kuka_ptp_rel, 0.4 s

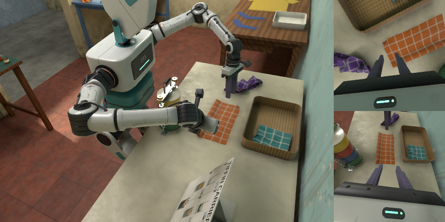R joints 120 56 -118 88 -39 65 -61, 522 -200 195, 12 64 -76, 99 -17 1, 49. L joints 114 32 -122 85 114 -68 24, 543 182 83, 7 -9 -99, -33 -94 6, 43. Torso joints 286. Base. Camera 661 -837 855, -33 67 -66, 92 39 -6

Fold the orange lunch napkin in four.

R: PTP_REL {A1 1.76, A2 5.49, A3 1.65, A4 0.21, A5 1.29, A6 3.75, A7 -1.15}
L: PTP_REL {A1 0.26, A2 -2.87, A3 -1.64, A4 -0.59, A5 0.71, A6 -2.40, A7 13.95}
